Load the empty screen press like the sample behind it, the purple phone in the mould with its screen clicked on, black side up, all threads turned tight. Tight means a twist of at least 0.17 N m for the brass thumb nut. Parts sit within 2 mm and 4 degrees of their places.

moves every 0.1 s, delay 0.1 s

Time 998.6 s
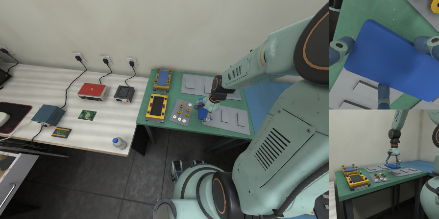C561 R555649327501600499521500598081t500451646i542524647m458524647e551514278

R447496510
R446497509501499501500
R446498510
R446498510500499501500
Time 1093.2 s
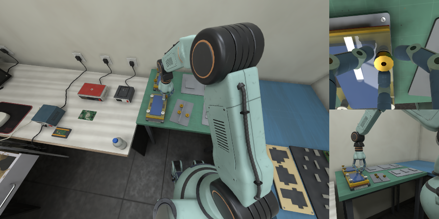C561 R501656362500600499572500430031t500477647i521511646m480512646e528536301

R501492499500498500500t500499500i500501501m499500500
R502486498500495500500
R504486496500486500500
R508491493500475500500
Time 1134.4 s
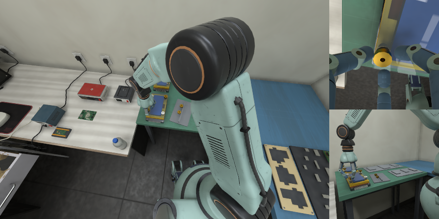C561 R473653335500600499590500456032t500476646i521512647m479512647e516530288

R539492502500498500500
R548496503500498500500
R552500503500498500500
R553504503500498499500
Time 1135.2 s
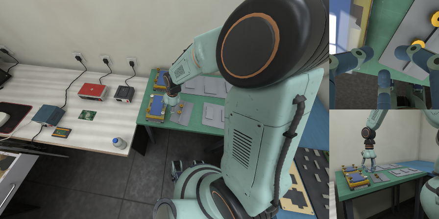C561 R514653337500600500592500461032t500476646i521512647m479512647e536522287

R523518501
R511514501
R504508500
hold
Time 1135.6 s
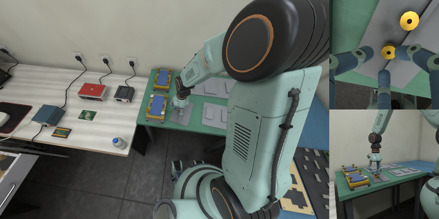C561 R522659338500600500592500461032t500476646i521512647m479512647e538524291

hold
R499506500
R500513500
R500514500
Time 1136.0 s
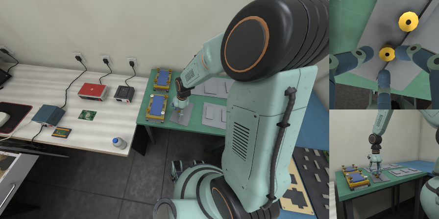C561 R522662337500600500592500462032t500476646i521512647m479512647e537526293

R500512500
R500509500
R500506500
hold
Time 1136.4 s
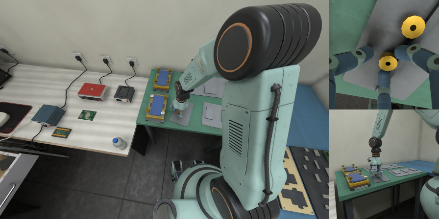C561 R523666337500600500592500461031t500476646i521511646m479512647e537528295

hold
Rt500504500i496499500m504498500
hold
Rt500504500i496498500m504497500
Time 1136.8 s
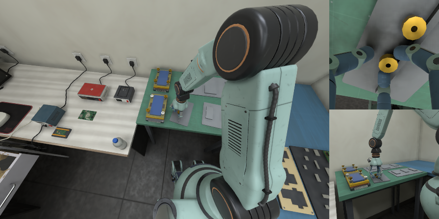C561 R523667337500600500592500461028t500478646i519511647m480511647e537528295

Rt500504500i496498500m505497500
Rt500504501i500501500m501500500
Rt500504500m500501499
Rt500505500i500501499
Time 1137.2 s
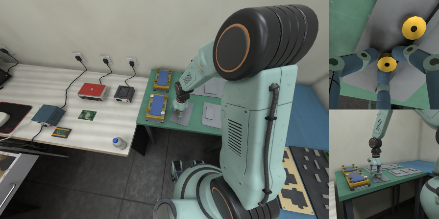C561 R523667337500600500592500461023t500484647i518510647m482510647e537528295

Rt500506500
hold
Rt500502499i497498499m503498499
Rt500505496i490494495m510494495
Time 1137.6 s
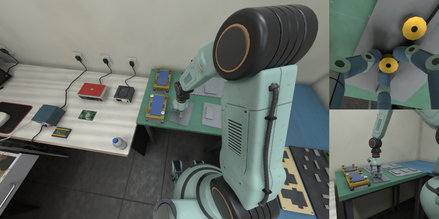C561 R523667337500600500592500461021t500488647i518511647m481511647e537528295

Rt500510494i484490492m516490492
Rt500511493i483490491m517490491
Rt500511494i484492492m516491492
Rm516492492
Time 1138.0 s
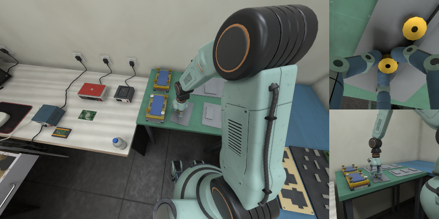C561 R523667337500600500592500461017t500488645i517509646m483509646e537528295

hold
hold
R500494500
R500487500500499500500
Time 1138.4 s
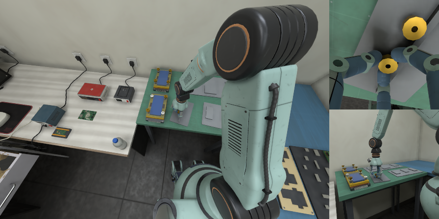C561 R523667337500600500592500461018t500488645i516509646m483509646e537528295

R499481500500495500500
R497479501500489500500
R494483503499477500500
R492488505499466500500
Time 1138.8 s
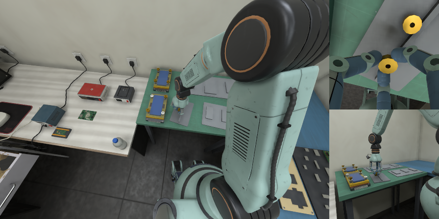C561 R522658338500600500596500474018t500488645i516509646m483509646e538524291

R489491507500458500500
R488492508500452500500
R488494508500449501500
R487495508499448501500
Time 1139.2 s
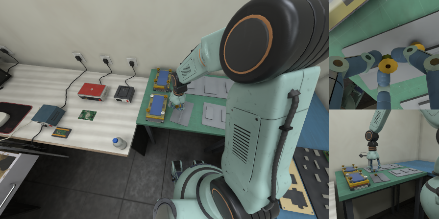C561 R516654341500600500588500547018t500488645i516509646m483509646e536524290

R487495509500447500500
R487496508500448500500
R487496508500448500500
R487497508500449500500i484494493
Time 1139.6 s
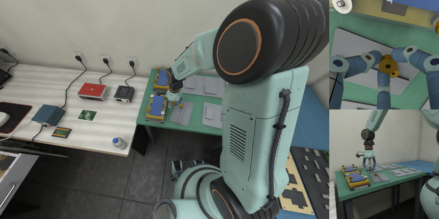C561 R511653344500600499538501593018t500488645i516509646m483509646e534525290

R487497508500449500500
R487497508500447500500
R487497508500448501500
R487498508500449501500t500510495i485492492m517492492
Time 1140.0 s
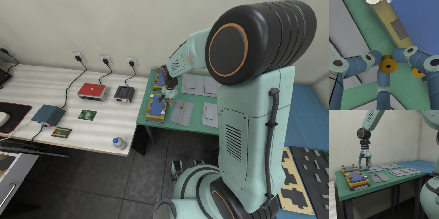C561 R505651348500600499461500592018t500488645i516511646m483509646e532526292

R487498509500449500500
R486498509500448500500
R486498509500447500500
R486499509500447500500
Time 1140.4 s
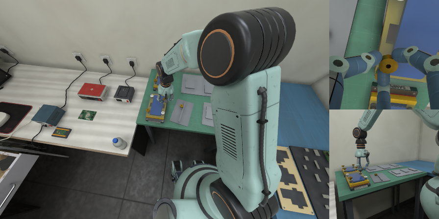C561 R499650352500600499408500538018t500488645i516510646m483509646e529529294

R486499509500448500500i485491492m518493491
R485499509501448500500
R485499509501448500500
R485499509500449500500
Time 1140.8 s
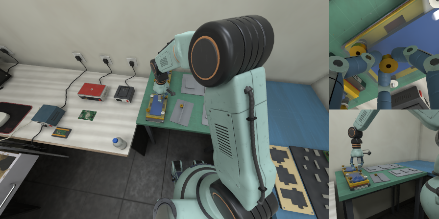C561 R492650356500600500412500452018t500488645i517509646m483510646e525532296

R485500509500449500500i483493492
R484500510500448500500
R483500510500447500500
R483501511500448500500i483494491m516490491
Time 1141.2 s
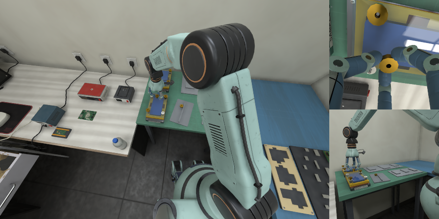C561 R486650360500600499462499408018t500489645i517509646m484511646e522536298

R482502512500452501500
R482503511500458501500
R484505510500472500500
R487507508500486500500
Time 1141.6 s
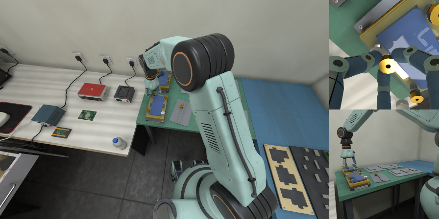C561 R478652365500600499531499405017t500488645i516510646m483509646e517543302

R493505504
hold
hold
Rt500509495i484493492m518493491
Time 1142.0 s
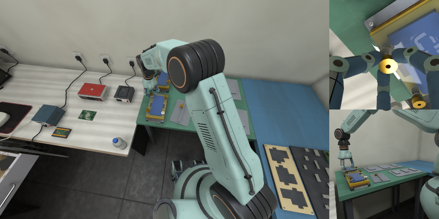C561 R476653366500600499534499406017t500488645i516510646m482509646e516545303

hold
R500500501
R500501502
R500502502
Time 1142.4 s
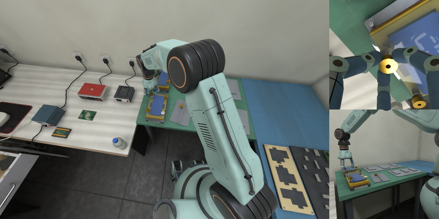C561 R476653367500600499534499406018t500488645i516510646m483509646e516545303

R500502501
R500502500
R501503500
R501503500
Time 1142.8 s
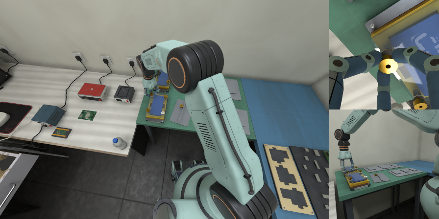C561 R476654367500600499534499406018t500488645i516510646m483509646e516546303

R500502500
R500502500
R500502500
hold
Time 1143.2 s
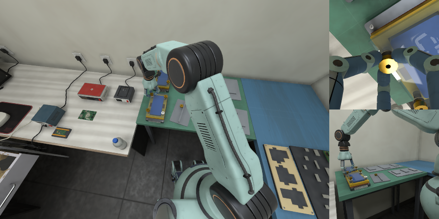C561 R476655367500600499534499406018t500488645i516510646m482509646e516546304

hold
R501500499500514500500
R502500499500530500500t499507497i487494494m516495492
R502500499500543500500t499507497m516494492
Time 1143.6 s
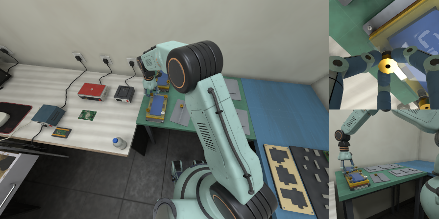C561 R476655367500600499513499401018t500488645i516509646m483510646e516546304

R503500499500553500500t499509496i485495493m518493491
R503500498500556500500t499510495i484495492m518492490
R503500498500557500500t499510495m518491490
R502500497500558499500t499510495
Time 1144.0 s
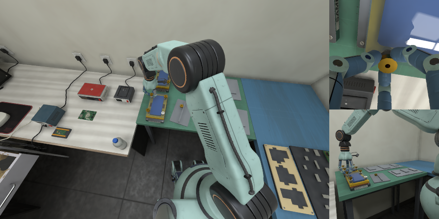C561 R477655366499600499436499423017t500488646i516508645m483510646e516545303

R501500497500557499500
R501500497500558500500
R500500497500557501500
R500500497500558500500t499509496i484496493m517491491
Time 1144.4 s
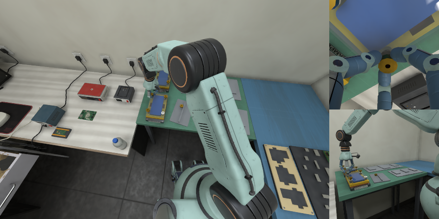C561 R478655365500600500401500488017t500488646i516508645m483510646e516545303

R499500497500558500500
R498500497500557500500
R498500498500557500500
R498500498500557500500
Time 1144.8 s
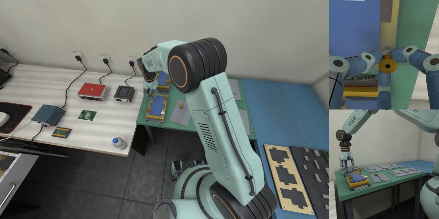C561 R477655364500600500426500568017t500488646i516509646m483510646e516544302

R497500499500558501500
R497501500500558501500t499509495i483496492m517490490
R497500500500557500500
R497500501500558500500
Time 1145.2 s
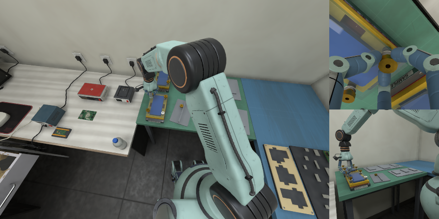C561 R476655364500600499504501600017t500488646i516509646m483510646e516544302

R498501502500558500500
R498500502500558500500
R499500502500557500500
R499500502500557500500
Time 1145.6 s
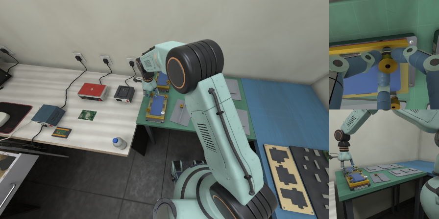C561 R475655365500600499579501562018t500488646i516510646m483509646e515545303

R500500502500558500500
R501500503500558500500
R501500502500558500500
R501500502500558500500
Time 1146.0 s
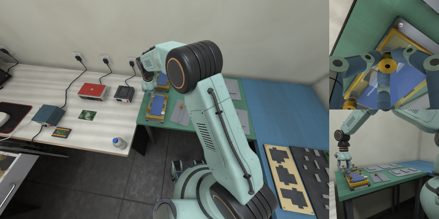C561 R475655366499600499595500469018t500488646i516509646m483509646e515546303

R502500502500554500500
R502500501500533500500
R501500500
Rt499509496i484496493
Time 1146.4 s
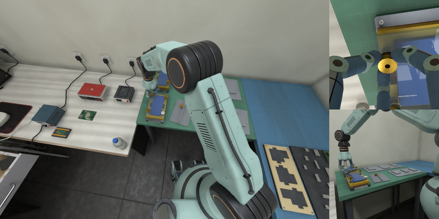C561 R476655366499600499568500426018t500488646i516509646m483509646e515546304

hold
Rt499507497i488497495m514493493
R502500497500494499500t500503499i496499499m505498498
R503500496500484499500t500499500i501501500m499501500
R503500496500466500500t500498499i503502500m497503500
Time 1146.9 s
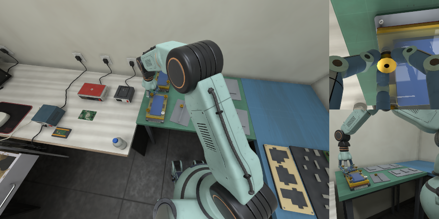C561 R476655366500600500573500431019t500486647i516509646m482508646e515546303

R502500497499451500500t500498499i503502500
R501500498499443500500
R500500499500441500500i499500500m501500500
R501500500500441500500t500502499m502499500
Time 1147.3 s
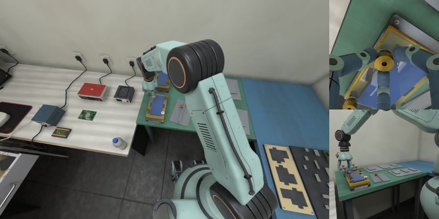C561 R476655365500600499600500498027t500481647i519511646m480511646e516545303

R501499500500442500500t500503499i498499500
R500500500500442500500t500503499
R500500500500442500500t500503498
R501500500499442500500t500503498
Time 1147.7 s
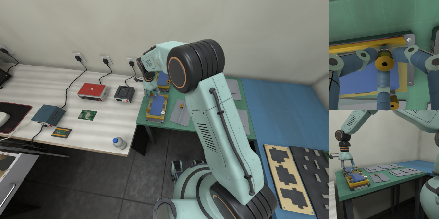C561 R476655365500600500566500575024t500482646i517511646m482510646e516545303

R501499501500442500500t500503498
R500500501500441500500t500503499
R500500500500441500500
R500500500500441500500
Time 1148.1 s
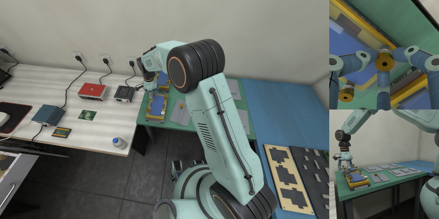C561 R476655365500600499473500596023t500483646i517511646m482510646e516545303

R500500501500442500500
R500500501500442500500
R500500501500442500500
R500500501500441500500
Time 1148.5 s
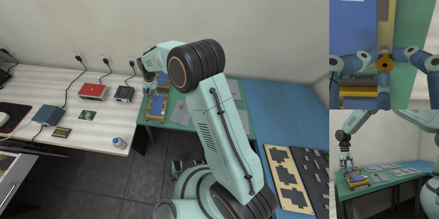C561 R477655365500600499409500541023t500483646i517510646m482510646e516545303

R500500501500442500500
R499500501500441500500
R499500501500441500500
R499500501500442500500
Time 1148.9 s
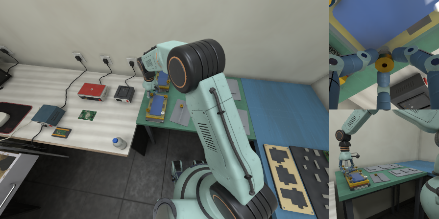C561 R477655365500600499406499466023t500483646i517510646m481510646e516545303

R499500500500442500500
R499500500500442500500
R499500499500444500500
R499500499500457500500
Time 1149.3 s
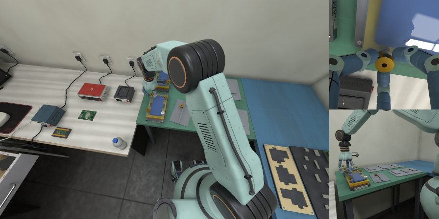C561 R477655366500600499465499406023t500483646i517510646m481510646e516545303

R499500499500474500500t500499501i497498501m503499501
R499501499500488500500t500498501
Ri497498500m504499500
Rm499501500
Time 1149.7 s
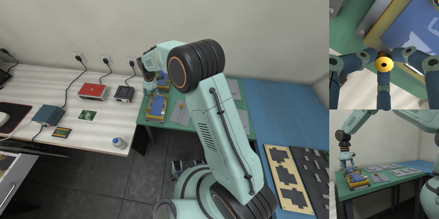C561 R477655365500600499499499400022t500481647i516509647m483509647e516545303

Rt500506498i494497497m506497497
Rt500511495i488493494m512494494
R499500500500502500500
R499500500500514500500
R500499499500529500500t500510496i488494494m512493494
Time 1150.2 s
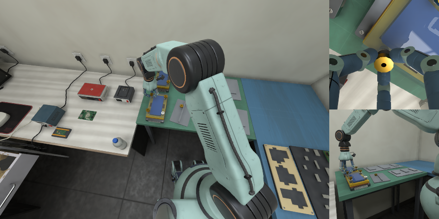C561 R477655365500600499495499400019t500482646i515508646m484509646e516545303

R500499499500544500500t500511495i486494492m512491493
R500500500500554500500
R500500500500557500500t500512494i484494491m514490492
R500499500500559500500t500513494
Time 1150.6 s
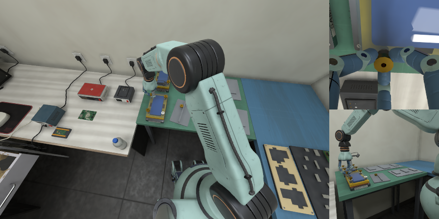C561 R477655365500600499425499433018t500483646i514507646m485509646e516545303

R500499500500559500500
R500499500500559500500i484493492m514489492
R500499500500558500500
R500500501500559500500
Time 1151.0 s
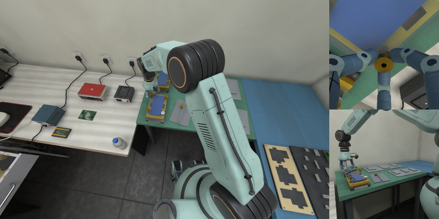C561 R477655365500600499400500504018t500483646i514507646m484509646e516545303

R500500501500559500500
R500499500500558500500
R501499500500558500500
R501500500500559500500i483494491
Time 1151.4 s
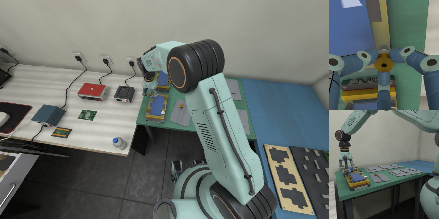C561 R476655365500600499440500580018t500483646i514507646m484509646e516545303

R501500500500558500500
R501499500500559500500
R501500500500558500500
R501500500500558500500
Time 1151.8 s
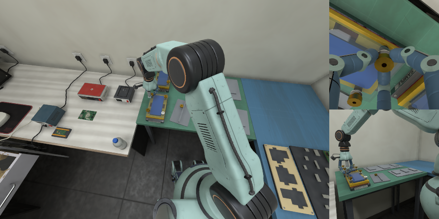C561 R476655365499600499523501597018t500483646i514508646m484509646e516545303

R501499500500559500500
R501500499500559500500
R501500499500558500500m514488491
R501499499500559500500
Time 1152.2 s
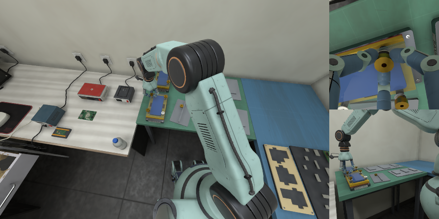C561 R476655365499600500594501534018t500483646i514508646m484509646e516545303

R501500499500559500500
R501500499500558500500
R501499499499558500500
R500499499499555500500
